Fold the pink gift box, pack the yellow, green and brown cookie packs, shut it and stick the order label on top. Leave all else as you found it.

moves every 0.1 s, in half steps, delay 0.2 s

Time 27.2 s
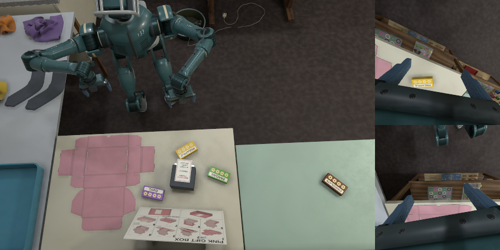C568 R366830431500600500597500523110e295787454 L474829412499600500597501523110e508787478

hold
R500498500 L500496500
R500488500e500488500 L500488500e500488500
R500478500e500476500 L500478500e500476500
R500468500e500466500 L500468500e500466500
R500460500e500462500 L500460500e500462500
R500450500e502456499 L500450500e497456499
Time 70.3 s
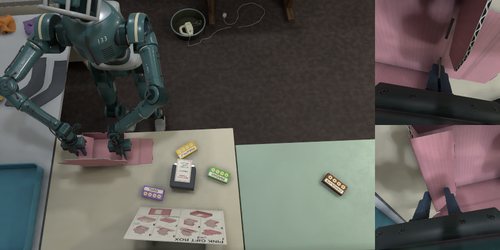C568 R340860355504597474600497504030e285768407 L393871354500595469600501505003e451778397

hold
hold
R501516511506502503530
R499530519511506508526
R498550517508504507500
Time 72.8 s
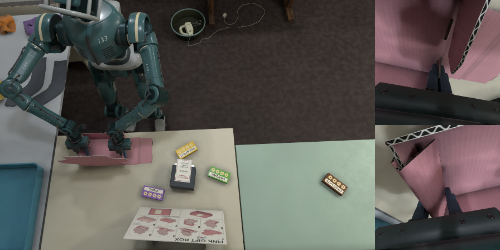C568 R339871357503592462600498502032e285775408 L392871355500594465600501504002e450778397

R479526503506502506490
R480526502505502504490
R481524503505502504490
R483524502505502504490
R483522502503502505490
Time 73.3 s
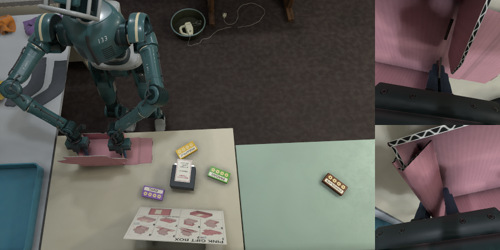C568 R339872357502592462600499501025e285775408 L392871355501594465600501504002e451778397

R486522503502500504490
R486520503504500503490
R488520502505502504490
R488520502505502504491
R490518503504500503491
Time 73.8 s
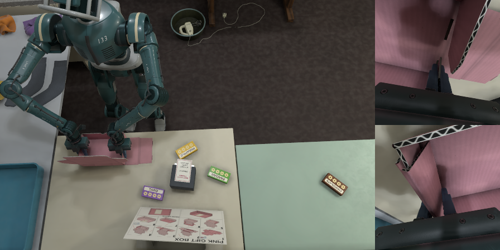C568 R338872357501592462600499502019e285776408 L392871355501594465600501504002e451778397

R490518503504500503491
R492518502504500503492
R492516502504502503493
R495516503504502503493
R497516504503500501495
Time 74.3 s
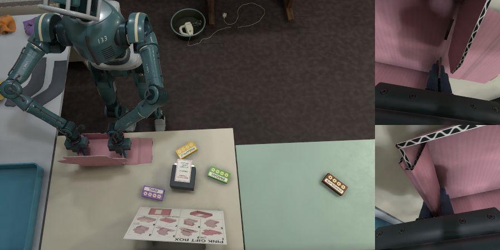C568 R337872357501593462600500501013e285776408 L392871355501594465600501504002e451778397

R497516504503500501497
R496516502494500501500
R496514502482500501500e483530514
R496518500475500500500e477546521
R496526500472500499507e484550520
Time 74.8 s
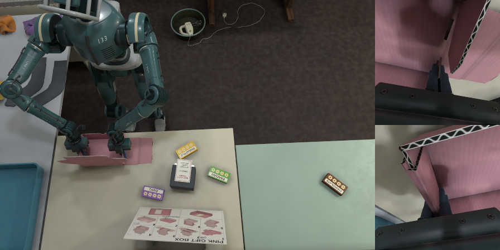C568 R337873357499592460600501501009e285776408 L392871355501594465600501504002e451778397

R496534497477500499500
R496542497484500500500
R496544500487500500500
hold
hold
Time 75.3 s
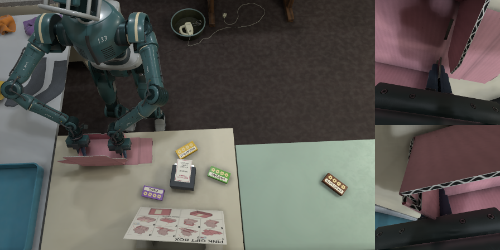C568 R337873356500583445600501501009e281783411 L392871355501594465600501504002e450778396

hold
hold
hold
hold
hold
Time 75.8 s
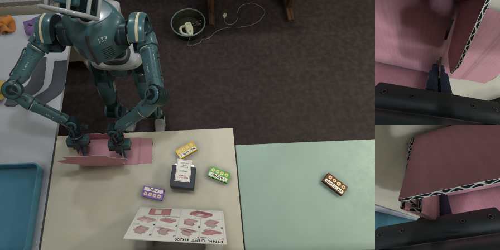C568 R337873356500583444600501501010e281783411 L392871355501594465600501504002e450778397

hold
hold
hold
hold
R495546503493500499509
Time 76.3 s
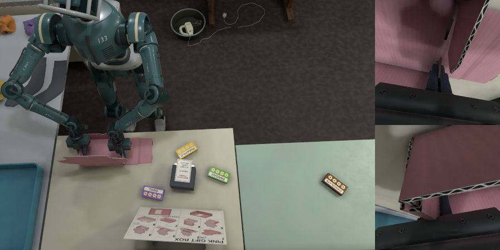C568 R337873356500583443600501501010e281783411 L392871355501594465600501504002e450778397

R495550503
hold
hold
hold
hold
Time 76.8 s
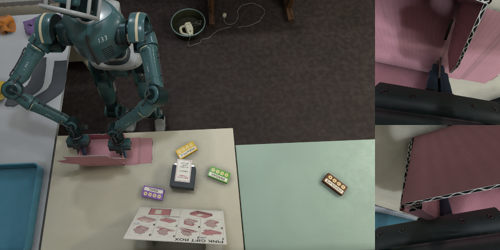C568 R337873356500583444600501501010e281783412 L392871355500594465600501504002e450779397

hold
hold
R496526500498500501510 L502506499502498499520
R496508500503502501495 L503498501
R496502497497502499489 L500474509502500499500e505474497
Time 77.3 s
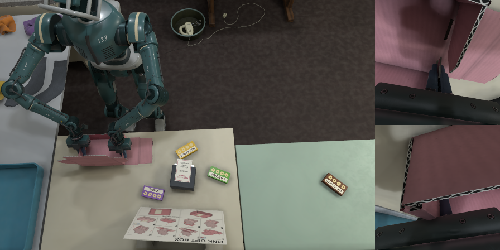C568 R337873356500583444600501501010e281783412 L392871355501594465600501504002e450779397

R497500495 L500448521503500501485
Re499504503 L505434538505502509500
L516430550507502517500
L545442541509502520500
L573464522509502520500
